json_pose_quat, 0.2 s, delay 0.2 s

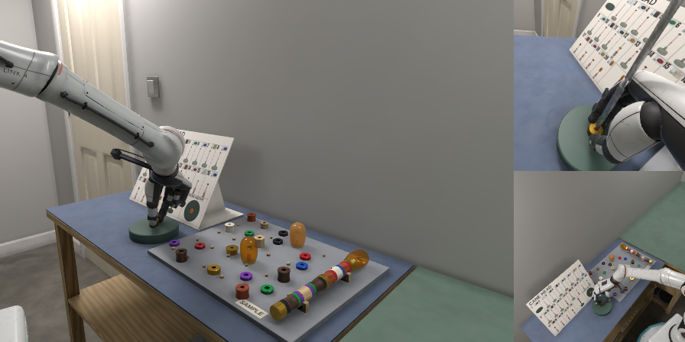R 520 281 52, -18 21 -96, 61 79 6, 16, tips 17 47 175, 35 83 177, 8 85 177, -14 61 79, -31 60 72. Base. Camera 220 -689 429, 54 80 -24, 83 -56 0
{"arm": {"position": [0.520, 0.281, 0.052], "rotation": [0.121, -0.318, -0.938, -0.073], "gripper": 0.016, "thumb": [0.017, 0.047, 0.175], "index": [0.035, 0.083, 0.177], "middle": [0.008, 0.085, 0.177], "ring": [-0.014, 0.061, 0.079], "little": [-0.031, 0.060, 0.072]}, "base": [0.000, 0.000, 0.000]}

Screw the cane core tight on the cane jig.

{"arm": {"position": [0.520, 0.280, 0.050], "rotation": [0.117, -0.338, -0.931, -0.073], "thumb": [0.020, 0.046, 0.176], "index": [0.035, 0.084, 0.177], "middle": [0.008, 0.087, 0.177], "ring": [-0.014, 0.061, 0.080]}}
